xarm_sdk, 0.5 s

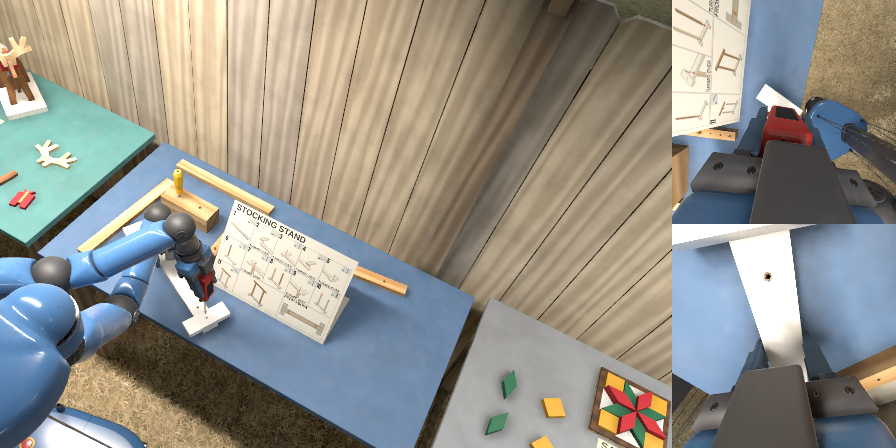R 625 -137 14, 0 0 -100, 80 -60 0, 49. L 459 -356 223, -6 -29 -96, -98 21 0, 46. Base. Camera -281 -731 1544, 63 6 -77, 26 -95 15
right.set_servo_cartesian([625.0, -137.5, 13.8, 179.9, -0.1, 52.8])
right.set_gripper_position(440)
left.set_servo_cartesian([459.3, -356.2, 222.7, 180.0, -17.0, -101.8])
left.set_gripper_position(417)
base.move(0.0, 0.0, 0.0)

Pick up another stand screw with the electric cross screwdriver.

right.set_servo_cartesian([625.3, -137.6, 13.4, 180.0, -0.2, 52.9])
right.set_gripper_position(693)
left.set_servo_cartesian([459.2, -356.0, 223.2, 180.0, -17.1, -101.8])
left.set_gripper_position(328)
base.move(-0.1, 0.0, 0.0)
